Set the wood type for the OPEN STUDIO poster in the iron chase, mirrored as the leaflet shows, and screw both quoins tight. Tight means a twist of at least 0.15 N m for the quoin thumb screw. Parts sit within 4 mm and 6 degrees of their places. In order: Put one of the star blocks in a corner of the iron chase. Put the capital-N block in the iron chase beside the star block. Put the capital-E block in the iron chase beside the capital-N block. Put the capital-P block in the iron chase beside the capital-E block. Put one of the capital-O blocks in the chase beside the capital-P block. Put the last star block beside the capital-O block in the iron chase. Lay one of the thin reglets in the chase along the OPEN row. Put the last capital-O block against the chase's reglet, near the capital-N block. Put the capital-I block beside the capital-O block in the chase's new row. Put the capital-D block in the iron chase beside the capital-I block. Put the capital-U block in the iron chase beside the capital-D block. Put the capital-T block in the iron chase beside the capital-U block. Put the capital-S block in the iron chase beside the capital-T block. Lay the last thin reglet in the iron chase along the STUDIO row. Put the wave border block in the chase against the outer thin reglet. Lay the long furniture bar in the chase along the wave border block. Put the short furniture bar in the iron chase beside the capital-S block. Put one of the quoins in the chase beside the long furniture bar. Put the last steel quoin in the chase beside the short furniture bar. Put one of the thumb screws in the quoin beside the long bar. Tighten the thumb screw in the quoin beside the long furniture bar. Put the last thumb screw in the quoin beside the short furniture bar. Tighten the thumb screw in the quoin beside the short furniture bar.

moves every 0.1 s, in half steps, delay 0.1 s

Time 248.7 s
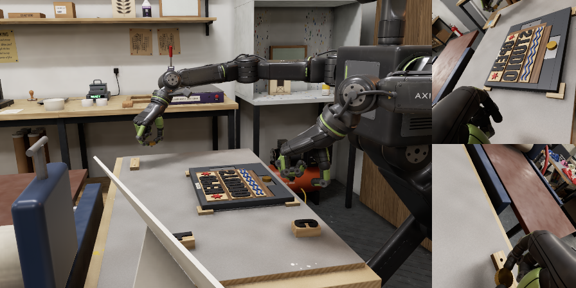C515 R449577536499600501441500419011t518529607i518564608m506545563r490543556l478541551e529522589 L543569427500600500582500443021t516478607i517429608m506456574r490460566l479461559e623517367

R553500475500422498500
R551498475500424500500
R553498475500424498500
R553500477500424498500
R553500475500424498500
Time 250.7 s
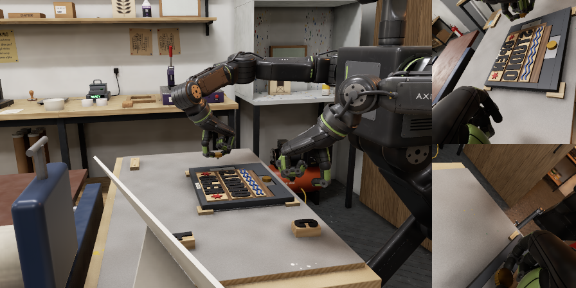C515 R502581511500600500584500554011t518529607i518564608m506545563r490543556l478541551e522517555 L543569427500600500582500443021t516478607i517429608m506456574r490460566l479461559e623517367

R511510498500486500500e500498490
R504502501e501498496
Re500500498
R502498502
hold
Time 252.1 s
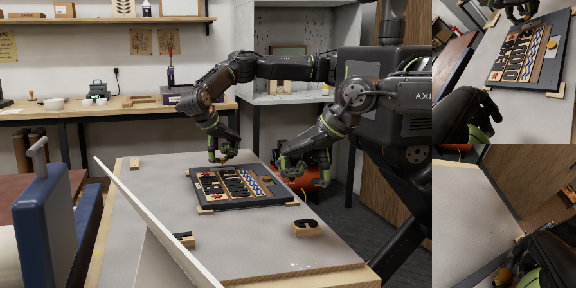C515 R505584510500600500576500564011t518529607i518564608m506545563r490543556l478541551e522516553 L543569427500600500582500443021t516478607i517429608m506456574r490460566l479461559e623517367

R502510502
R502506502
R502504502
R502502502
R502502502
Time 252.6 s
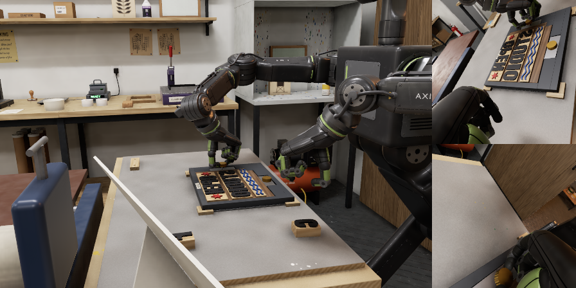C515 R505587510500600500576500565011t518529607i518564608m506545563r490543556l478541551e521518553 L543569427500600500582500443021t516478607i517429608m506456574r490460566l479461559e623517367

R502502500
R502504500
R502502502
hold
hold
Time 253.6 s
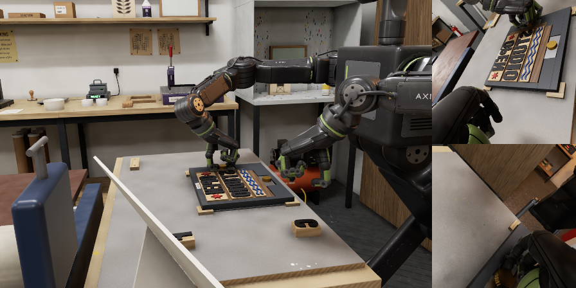C515 R505589510500600500594500533011t517529607i518564608m506545563r490543556l478541551e521521557 L543569427500600500582500443021t516478607i517429608m506456574r490460566l479461559e623517367

R499498504498612500500
R499498504500612500500
R499498504498610500500e525492596
R499498504498610500500
R499498504498610500500
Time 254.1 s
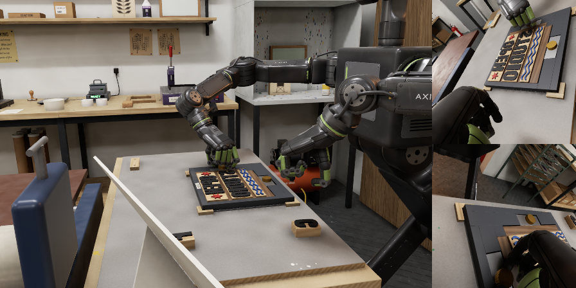C515 R504589510500600501578501437011t517529607i518564608m506545563r490543556l478541551e526521580 L543569427500600500582500443021t516478607i517429608m506456574r490460566l479461559e623517367

R499498504498602502500e539470576
R499498504498594502500
R501498504498580502500
R502496502498560502500e513450508
R502496502500544500500
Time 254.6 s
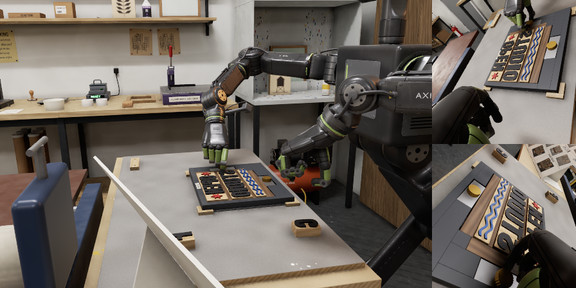C515 R504589510500600500499500400011t517529607i518564608m506545563r490543556l478541551e534513596 L543569427500600500582500443021t516478607i517429608m506456574r490460566l479461559e623516367

R502496502500540500500
R502496502500540500500e503452486
R504498503500540500500e502472490
R504498501498544500500e502508509
R504498501498548500500e502544521
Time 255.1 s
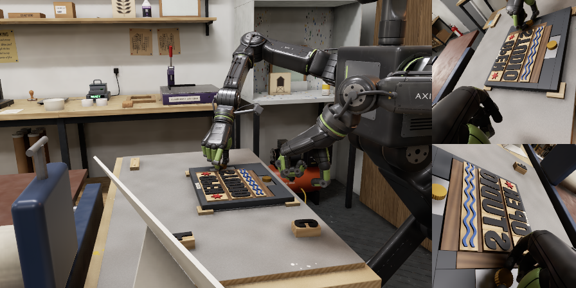C515 R504589510500600501461500408011t517529607i518564608m506545563r490543556l478541551e535501594 L543569427500600500582500443021t516478607i517429608m506456574r490460566l479461559e623517367

R502498502500550500500e502562525
R501498504500550500500
R502498502500564500500
R502498502500584500500
R502498500500598500500
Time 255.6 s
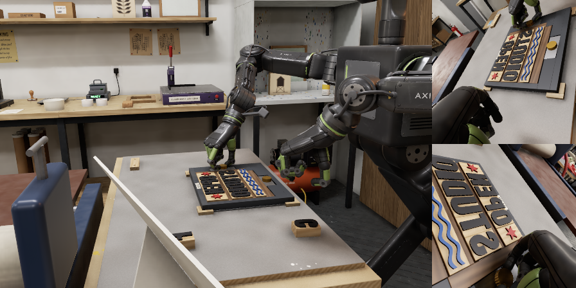C515 R504589510500600500422500437011t517529607i518564608m506545563r490543556l478541551e534513597 L543569427500600500582500443021t516478607i517429608m506456574r490460566l479461559e623517367

R502498500500606500500e458518421
R502498500500602500500
R502498500500586500500
R504498501500560500500
R502498502502528500500
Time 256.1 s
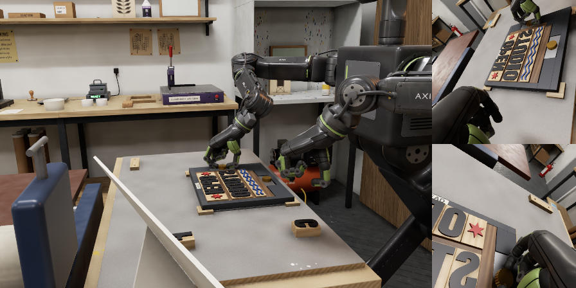C515 R504589510499600499402500521011t516529607i518564608m506545563r490543556l478541551e526519580 L543569427500600500582500443021t516478607i517429608m506456574r490460566l479461559e623517367

R502498502502508498500
hold
hold
R502496500t501505498i501494498
R502494500500498500500t500501500i500499500
R502492502500492500500t500498500i500502500e502486502
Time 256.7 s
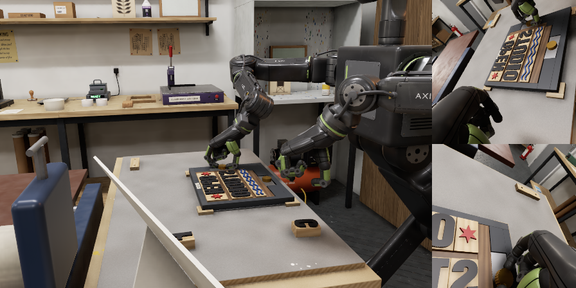C515 R504589510500600500406500533011t516529607i518564608m506545563r490543556l478541551e524520576 L543569427500600500582500443021t516478607i517429608m506456574r490460566l479461559e623517367

R502492502500486500500t500496500i500504499e503484515
R502494502500466500500t499493500i499507499m500499502r500499502l500499501
R502498502500444500500t500495500m500499506r500498504l500499503
R501498504498420500500t500498499r501497505e530484571
R501498504498402500500m500500506r500499506l501499505
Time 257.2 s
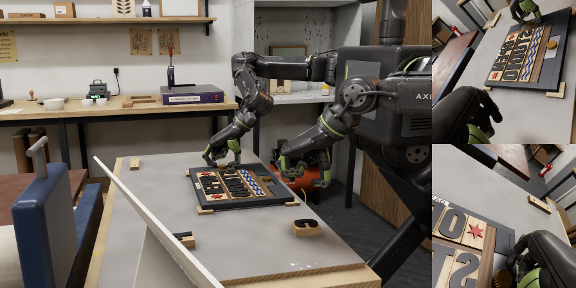C515 R504588510500600501400500508020t516522607i517571608m506544566r490542558l478540552e527518582 L543569427500600500582500443021t516478607i517429608m506456574r490460566l479461559e623517367

R499498504500396500500m500500505
R502500502500398500500m500500504r500500504l500500503e535474553
R500496500498416500500l500500502e523462529
R500496500496436501500m500500501r500500502
R500496500498448500500r500500501l501500501
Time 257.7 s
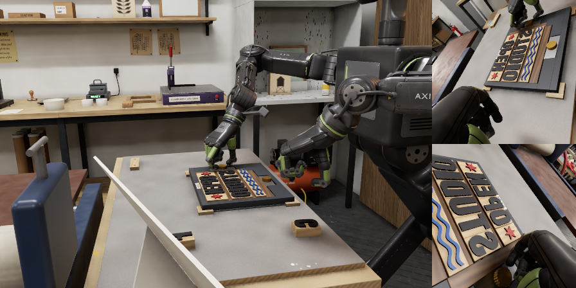C515 R504588511500600501430501428021t516522606i517572608m506543574r490540565l478540558e535511598 L543569427500600500582500443021t516478607i517429608m506456574r490460566l479461559e623517367

R500498502500450500500l501500501e498466487
R500496500500450500500
R498496500500452502500e495500493
R500500500500452502500
R504500503498452500500
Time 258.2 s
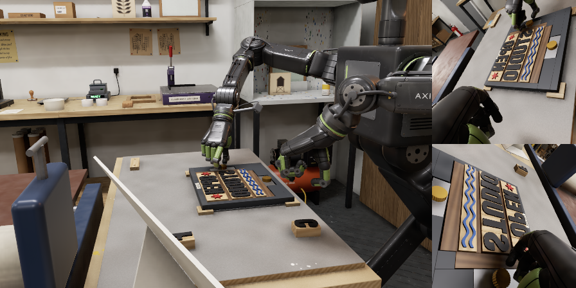C515 R504588510500600501470501405021t516522606i517572608m506543574r490540566l479539559e535506596 L543569427500600500582500443021t516478607i517429608m506456574r490460566l479461559e623517367

R504498503500450500500
R502498502500434500500e485542483
R502498500500416500500
R502498498500404500500
R504500499500396500500e463526426
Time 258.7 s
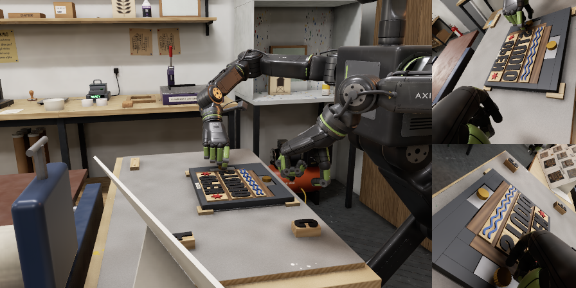C515 R504588510500600500527500404021t516522606i517572608m506543574r490540566l479539559e532517594 L543569427500600500582500443021t516478607i517429608m506456574r490460566l479461559e623517367

R504500499500390500500
R504498499500390502500e465508402
R504498501502390502500
R502498502504390503500e480496401
R502500502504390503500
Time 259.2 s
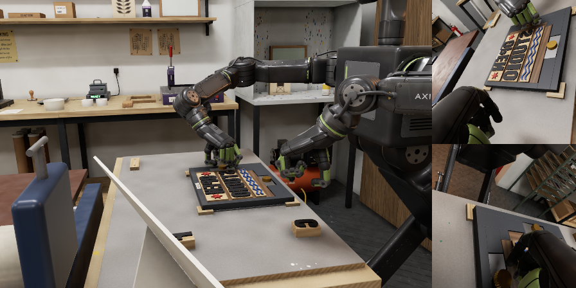C515 R505588510500600499595500470021t516522606i517572608m506543574r490540566l479539559e523522571 L543569427500600500582500443021t516478607i517429608m506456574r490460566l479461559e623517367

R502498502502392502500e492490423
R503498505502402502500
R501498504504420503500
R499498504504448503500
R499498504502478500500
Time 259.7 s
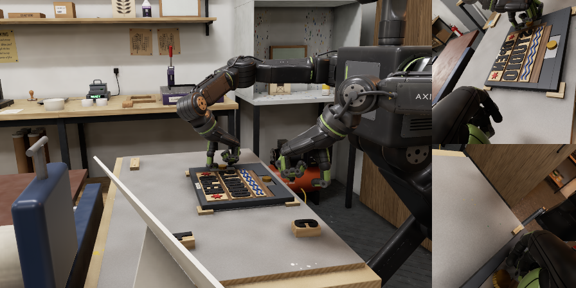C515 R505588510500600499582500557021t516522606i517572608m506543574r490540566l479539559e521520554 L543569427500600500582500443021t516478607i517429608m506456574r490460566l479461559e623517367

R501498504500494500500
R502500502
Rt500501500i500499500
R502500502500502502500t501511500i501489500
R502502502t501503500i501497499
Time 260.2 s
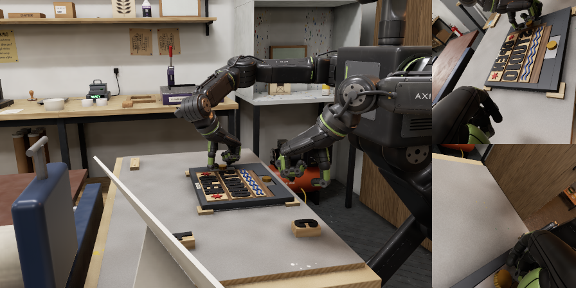C515 R505588510500600500575500566021t516522606i517572608m506543574r490540566l479539559e521520553 L543569427500600500582500443021t516478607i517429608m506456574r490460566l479461559e623517367

R502500502500502500500t501503500i501496500e501494496
R502500502500502500500t500496500i500498500
R502498502500504500500t500501499i501494499m500500499r500500499l500500499
R502500502500504500500t500505497i501491496m500500497r500500497l500500497
R500498502500518500500t501508497i502491496m500500497
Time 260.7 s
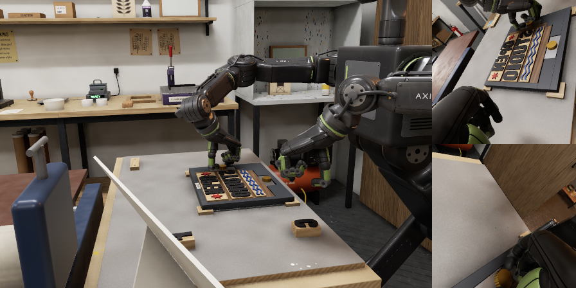C515 R505588510500600500577500564013t517526606i518564608m506543574r490540566l479539559e521520553 L543569427500600500582500443021t516478607i517429608m506456574r490460566l479461559e623517367

R500498500500540500500t501508498i502490496m500500497r500500497l501500498
R500498502500566500500t501508497m500500497r500500497l501501498
R500498502498592500500m500500497l500501498e501508549
R500500502498606500500m500500497r500500497l500500498
R499500504500610500500m500500497l500500498e510506579
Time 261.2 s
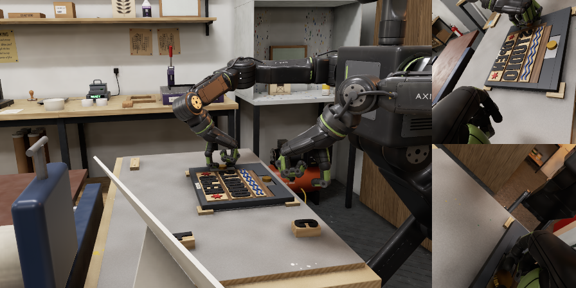C515 R505588510500600500598500522010t517529606i519563608m506544568r490540561l479540555e522522559 L543569427500600500582500443021t516478607i517429608m506456574r490460566l479461559e623517367

R499500504500610500500m500500497r500501497l500501498
R499500504498612500500e524494598
R499500504498612500500m500501498l500501498
R499500504498612500500m500501498r499501498
R499500504498604502500e538476580 Le500500502
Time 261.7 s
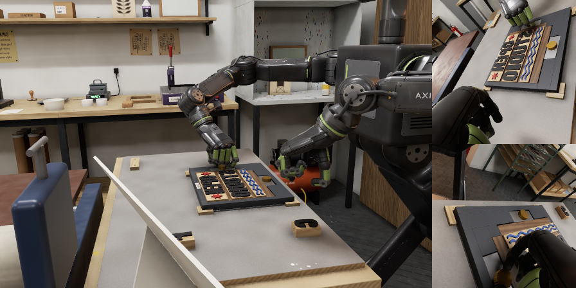C515 R504588510500600501569501428010t517529607i519564608m506544564r490541557l479541552e527521583 L543569427500600500582500443021t516478607i517429608m506456574r490460566l479461559e623516367

R499500504498596502500
R499500504500586500500
R502500502498568500500e517454519
R502500502498550502500
R502500502500544502500e503440486
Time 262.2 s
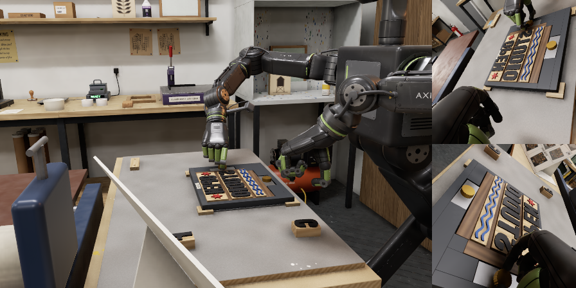C515 R504588510500600500493500400011t518529607i519564608m506545563r490542556l478542551e534512597 L543569427500600500582500443021t516478607i517429608m506456574r490460566l479461559e623516367

R502500502500542500500
R502500502500542498500e501464486
R504500503500544498500e503506507
R504500503500548500500e504542523
R504500503500550500500e502558523
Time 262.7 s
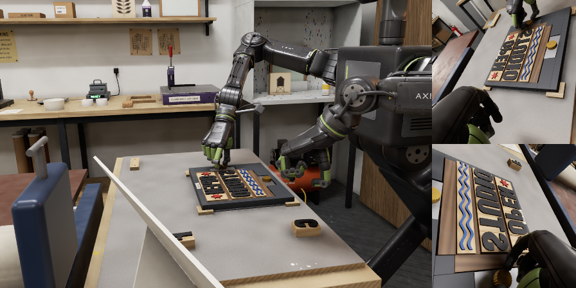C515 R504588510500600501455500411010t517529607i519564608m506545563r490542556l478542551e535502595 L543569427500600500582500443021t516478607i517429608m506456574r490460566l479461559e623516367

R502500502500552500500e499562516
R502502502500564500500e493566503
R501502504500586500500
R502502502500602500500
R502502502500608500500e456524419
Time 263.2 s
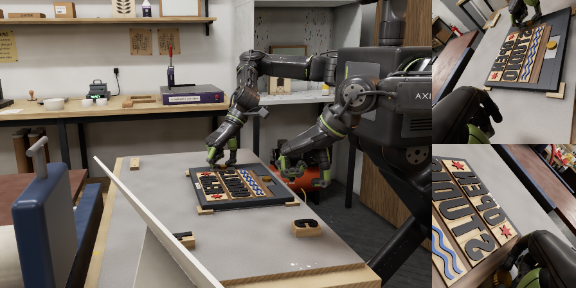C515 R504588510500600500413500450010t518529606i519564608m506545563r490542556l478542551e534518597 L543569427500600500582500443021t516478607i517429608m506456574r490460566l479461559e623517367

R504502503500602500500
R504502503502586498500e466506418
R504500503502562498500
R504500503502530500500
hold
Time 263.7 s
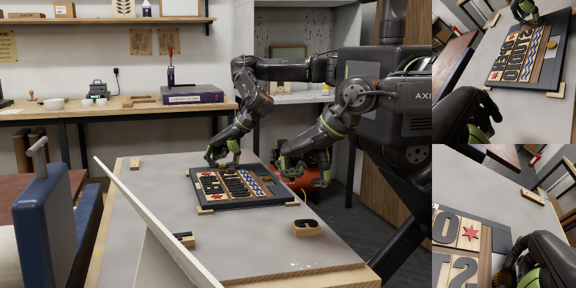C515 R504588510499600500404499529010t517529607i519564608m506545563r490542556l478542551e525521578 L543569427500600500582500443021t516478607i517429608m506456574r490460566l479461559e623516367

R502500502500502498500
hold
hold
R502500502500498500500t500504498i500494497r500501500
R502500502500496500500t500501500i500499500r500500499
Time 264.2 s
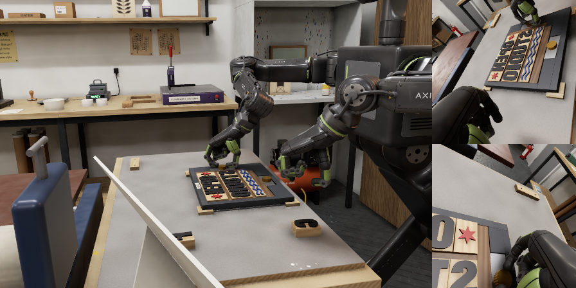C515 R504588510500600500406500534010t517529607i519564608m506545563r490542556l478542551e525521577 L543569427500600500582500443021t516478607i517429608m506456574r490460566l479461559e623516367

R502500502500494500500t500498500i500502500r500499500
R502498502500488500500t500495500i500504500r500499500
R502496502500466500500t499492500i499508499m500499502r500499502l500499501e509488526
R502496502500442500500t499495500m500499506r500501504l500499503
R502496502500418500500i499503500r500500505l501498504e529482573
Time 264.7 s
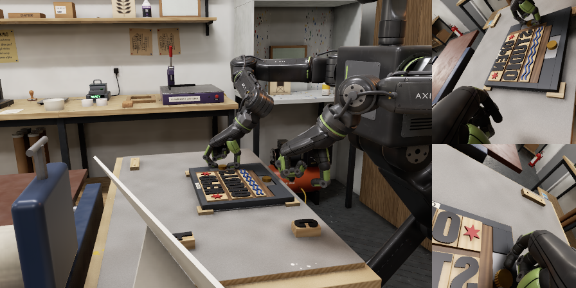C515 R504588510500600500402500520018t517524607i518568608m506544563r490541556l478541551e526520580 L543569427500600500582500443021t516478607i517429608m506456574r490460566l479461559e623516367

R502498502498402500500m500500506l501499505
R499496504498398500500m500500505r500498504l500499503e543482577
R500498502498400500500m500500504r500498503e534466555
R500496500498414502500m500500503r500499503l500500502
R498494500498434502500e512466512
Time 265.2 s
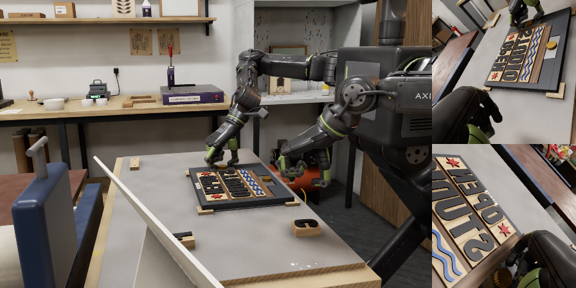C515 R505588510501600501421501439021t516522607i517572608m506543573r490539563l478539557e534515597 L543569427500600500582500443021t516478607i517429608m506456574r490460566l479461559e623517367

R500496500498444500500
R500496500498448500500r500501501l501500502
R500498502498448502500e496480487
R500498502500450502500
R500496502500450502500
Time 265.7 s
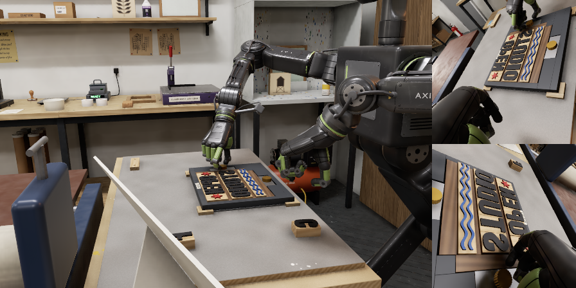C515 R504588510500600500464500407021t516522607i517572608m506543574r490540566l479539559e536507597 L543569427500600500582500443021t516478607i517429608m506456574r490460566l479461559e623516367

R502498500500448500500
R502500500500440500500
R504498501500426500500e480542474
R504498501500412500500
R502498498500402500500e463528434
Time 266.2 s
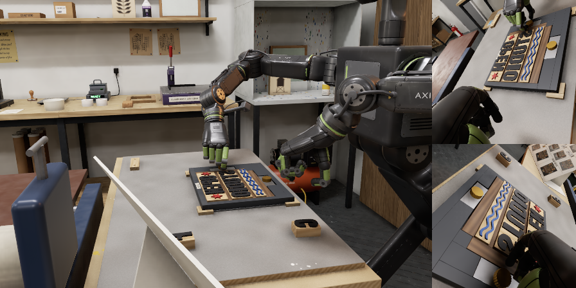C515 R504588510500600500517500402021t516522607i517572608m506543574r490540566l479539560e533517595 L543569427500600500582500443021t516478607i517429608m506456574r490460566l479461559e623517367

R502500498500394500500
R502498498500390502500e464514408
R504500501502390502500
R504498503502390502500e476500402
R504498503502390500500
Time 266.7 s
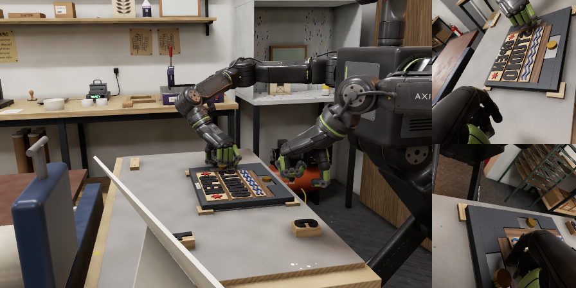C515 R504588510500600499586500449021t516522607i517572608m506543574r490540566l479539560e524523575 L543569427500600500582500443021t516478607i517429608m506456574r490460566l479461559e623517367

R502498502504392503500e489492415
R502500502504394503500
R501498504502408502500e496486446
R501498504502428502500
R499498504502460502500
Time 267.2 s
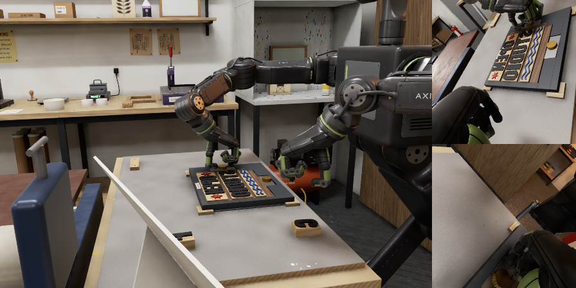C515 R505588509501600499586500551021t516522607i517572608m506543574r490540566l479539560e521521555 L543569427500600500582500443021t516478607i517429608m506456574r490460566l479461559e623516367

R499498504502486502500
hold
hold
R502502502500502500500t501506500i500494500
Rt501507500i500498499
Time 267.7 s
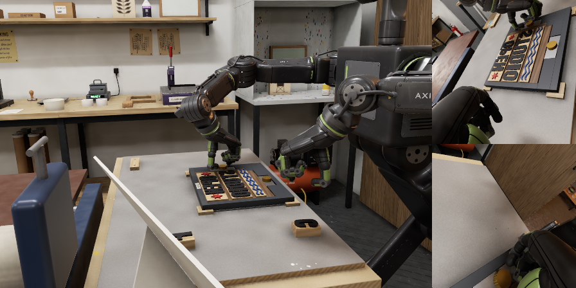C515 R505588510500600500576500566021t516522607i517572608m506543574r490540566l479539560e521520553 L543569427500600500582500443021t516478607i517429608m506456574r490460566l479461559e623516367

R502502502500502500500t501504499i501496498m500500499r500500499l500500499
R502500502500504500500t501507500i501495500m500501500r500500501l500499500
R502498502500504500500t500506500i500496501m499500500r500500501
R502498502500508500500t499497500i500496501m500500501
R502500502500526500500t500498499i500498499m500499500r500500499l500501500
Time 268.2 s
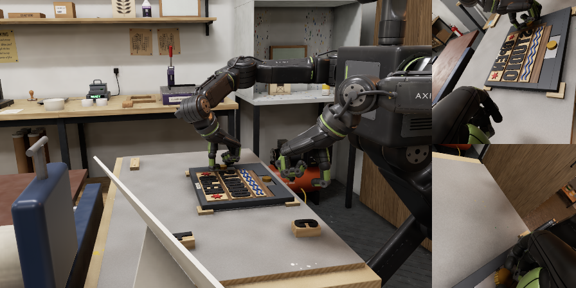C515 R505588510500600500577500564010t517530607i518565608m506544574r490540566l479539560e521521553 L543569427500600500582500443021t516478607i517429608m506456574r490460566l479461559e623516367

R502500502500550502500t501502498i501494497m500500497r500500497l500501498e499502516
R500498502500578502500t501508497i501492496m500500497l501500497
R500498500498598500500m500500497r500500497l501500497
R500498502498608500500t501509497i502490496m500500497r500500497l501501497e505510570
R500498502498610500500m500500497r500500497l501500497
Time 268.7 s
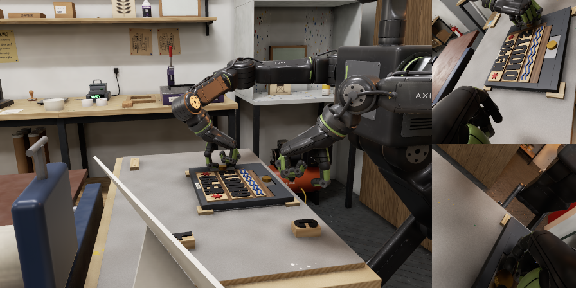C515 R505588510500600500599500513010t517529606i518564608m506543571r490540563l479539557e522523561 L543569427500600500582500443021t516478607i517429608m506456574r490460566l479461559e623516367

R500498502498610500500m500500497r500500497l500500498e519498593
R499500504498610500500m500500497r500500497l500500498
R499500504500610500500e535490596
R499500504500608500500m500500497r500501498l500501498
R499500504498600502500e537472572
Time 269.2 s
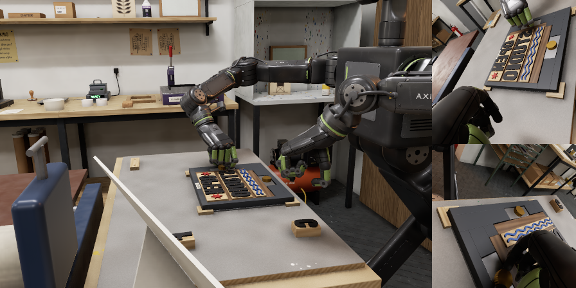C515 R504588510500600501563501422010t517529607i518564608m506543566r490540559l479540553e528522585 L543569427500600500582500443021t516478607i517429608m506456574r490460566l479461559e623517367

R499500504498594502500
R499500504498580500500m500501498r499501499l500501499e521446528
R500500502500562500500
R500500502500550502500
R502498502500544502500m500501500r500501499
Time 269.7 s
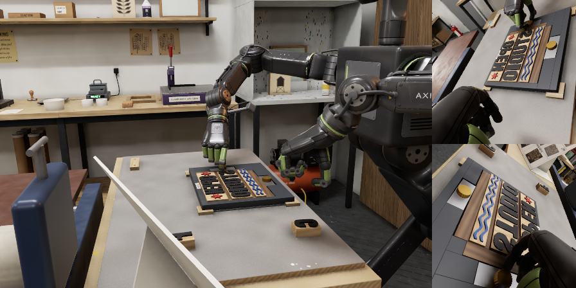C515 R504588510500600500488500401011t518529606i518564608m506544563r490541557l478541551e534510597 L543569427500600500582500443021t516478607i517429608m506456574r490460566l479461559e623517367

R502500502500544500500e503466494
R504500503500548498500e503504507
R504500503498550498500e505538519
R502500502500552500500e502556521
R502500502500554500500e499560514
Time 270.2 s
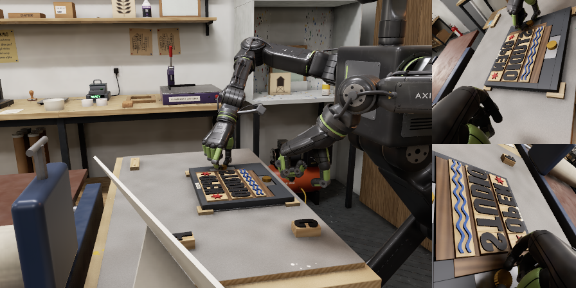C515 R504588510500600500448500415011t517529607i518564608m506545563r490542556l478541551e536507597 L543569427500600500582500443021t516478607i517429608m506456574r490460566l479461559e623517367

R502502502500566500500e492560499
R501502504500586500500
R502502502500602500500
R502502502500608498500
R504502503500602498500e459516413
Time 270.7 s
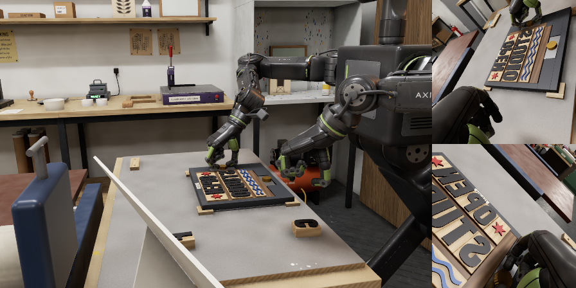C515 R504588510500600500409500459011t518529607i518564608m506545563r490542556l478541551e532520593 L543569427500600500582500443021t516478607i517429608m506456574r490460566l479461559e623516367

R504500503502586500500e466502418
R504500503502560500500
R504500503502530498500
hold
hold
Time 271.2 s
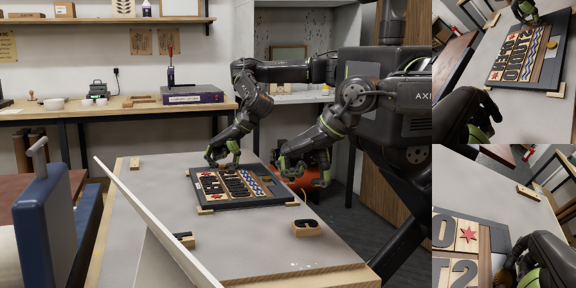C515 R504588510499600499406500533011t517529607i518564608m506545563r490542556l478541551e525523578 L543569427500600500582500443021t516478607i517429608m506456574r490460566l479461559e623516367

hold
hold
Rt500505498i501494497
R502500502500498502500t500501500i500499500
R502498502500494502500t500498500i500502500
R502498502500486500500t500495500i500504500
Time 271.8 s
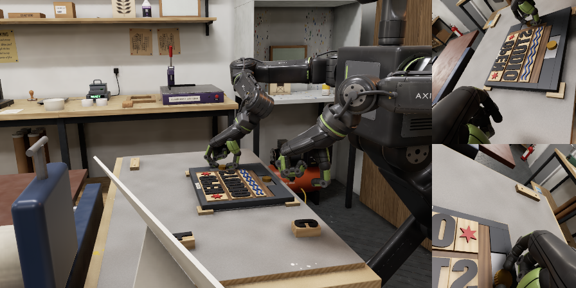C515 R505588510499600500405499532011t518529607i518564608m506545563r490542556l478541551e525523577 L543569427500600500582500443021t516478607i517429608m506456574r490460566l479461559e623517367

R500496502500466500500t499492500i499508499m500499502r500499502l500499501
R500496502498444500500t499495500m500499506r500499504e517484550
R500498502498418500500i499503500l501498505
R502498502500402500500m500500506r500499506l501499504e539480585
R501496504500398502500m500500505
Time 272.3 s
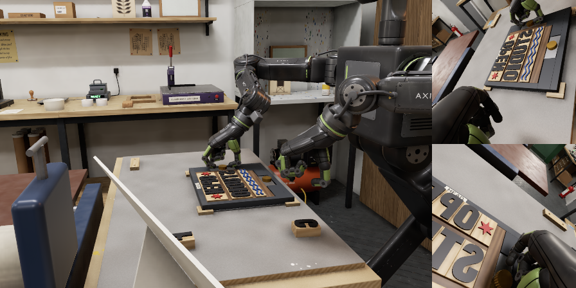C515 R504588510500600500400500491022t517522607i517572608m506544568r490541560l478540553e529520588 L543569427500600500582500443021t516478607i517429608m506456574r490460566l479461559e623516367

R500496502498402500500m500500504r500500504l500500502e534464555
R500496500498416500500m500500503r500500502
R498494500498432502500t500501500r500500502l500500502
R500498500498442500500l500500502
R500498502498446500500e499470492
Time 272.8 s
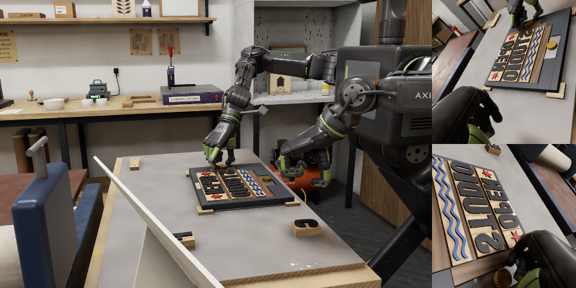C515 R504588510500600501443501418021t517522607i517572608m506544574r490540566l478539558e536513599 L543569427500600500582500443021t516478607i517429608m506456574r490460566l479461559e623516367

R500496502500446502500
R500496502500446502500
R502498500500446500500
R502498500500446500500e493534497
R502498500500436500500
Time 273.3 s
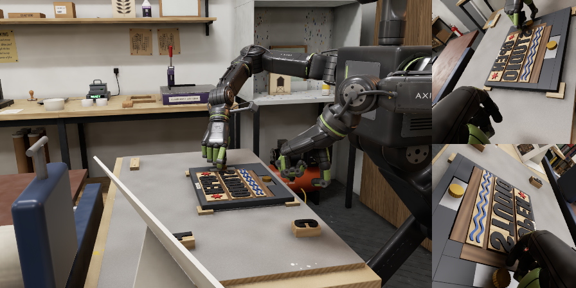C515 R504588510500600501489501401021t517522607i517572608m506544574r490540566l478539559e535512598 L543569427500600500582500443021t516478607i517429608m506456574r490460566l479461559e623517367

R502498498500420500500
R504500499500408500500e469536449
R502498498500398500500
R502498500500392500500e463516414
R504498501500392500500 Le500504498
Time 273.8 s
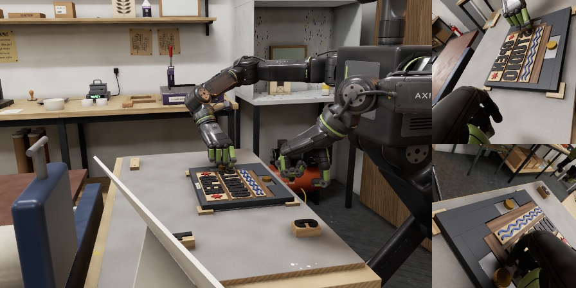C515 R504588510500600500564500423021t517522607i517572608m506544574r490540566l478539559e529522588 L543569427500600500582500443021t516478607i517429608m506456574r490460566l479461559e623516367

R504498501500392502500e471506405
R504502501502390502500 Le500506500
R502496502502390502500
R502498502502390502500
R501502504504398503500e494488432
